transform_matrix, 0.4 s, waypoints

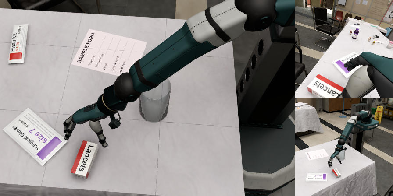R 357 -723 101, 42 -6 -91, -17 -99 -1, 96, tips 15 -12 123, 21 106 124, 4 106 125. Camera 721 -520 986, -51 -3 -86, -7 100 1
matrix: 0.893 -0.167 0.418 0.357 -0.155 -0.986 -0.062 -0.723 0.422 -0.009 -0.906 0.101; gripper: 0.096; thumb: 0.015 -0.012 0.123; index: 0.021 0.106 0.124; middle: 0.004 0.106 0.125

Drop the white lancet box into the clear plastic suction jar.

matrix: 0.881 -0.182 0.436 0.360 -0.164 -0.983 -0.079 -0.734 0.443 -0.002 -0.896 0.078
